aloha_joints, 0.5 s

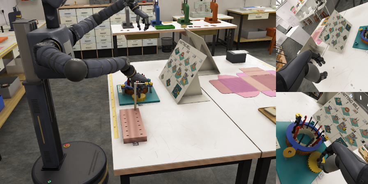R joints 90 52 -102 112 68 -46 30, 527 -141 55, 0 0 -100, 77 63 0, 4, tips 15 33 124, 16 62 125, 7 44 67, -10 41 59, -22 40 54. L joints 114 68 -86 88 100 -79 -2, 551 375 317, 0 0 -100, -91 42 0, 25, tips 15 -27 124, 24 -67 126, 6 -67 125, -10 -40 66, -22 -39 59. Torso joints 631. Base. Camera 576 -1403 629, -4 91 -41, 100 3 -3
[1.990, 1.184, -1.499, 1.544, 1.749, -1.386, -0.031, 0.26, 0.015, -0.027, 0.124, 0.024, -0.067, 0.126, 0.006, -0.067, 0.125, -0.010, -0.040, 0.066, -0.022, -0.039, 0.059, 1.576, 0.910, -1.774, 1.961, 1.180, -0.797, 0.526, 0.05, 0.015, 0.033, 0.124, 0.016, 0.062, 0.125, 0.007, 0.044, 0.067, -0.010, 0.041, 0.059, -0.022, 0.040, 0.054, 0.631, 0.000, 0.000, 0.000]

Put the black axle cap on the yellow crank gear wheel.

[1.989, 1.184, -1.499, 1.543, 1.749, -1.386, -0.031, 0.27, 0.015, -0.027, 0.124, 0.024, -0.068, 0.126, 0.006, -0.067, 0.125, -0.010, -0.040, 0.066, -0.021, -0.039, 0.059, 1.559, 0.907, -1.778, 1.955, 1.161, -0.785, 0.531, 0.00, 0.016, 0.040, 0.123, 0.016, 0.056, 0.124, 0.007, 0.043, 0.067, -0.010, 0.041, 0.059, -0.021, 0.040, 0.054, 0.631, 0.000, 0.000, 0.000]
